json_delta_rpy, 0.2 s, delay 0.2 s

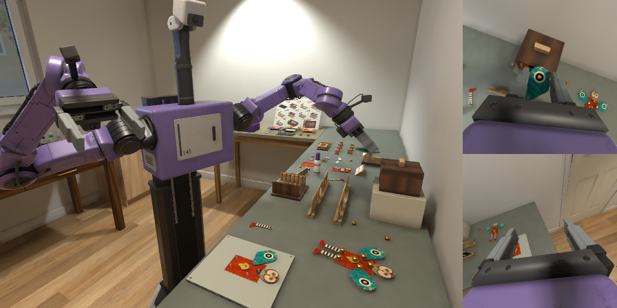R 430 -371 383, 87 11 -48, 13 -99 -1, 94. L 573 382 238, 59 36 -73, 52 -86 0, 43. Base. Camera 897 -481 472, -74 60 -29, 64 77 -4

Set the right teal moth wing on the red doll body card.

{"left": {"position": {"x": -1.3, "y": -48.3, "z": -2.9}, "rotation": {"roll": 0.1, "pitch": 0.0, "yaw": -4.5}, "grip": 0.42}}
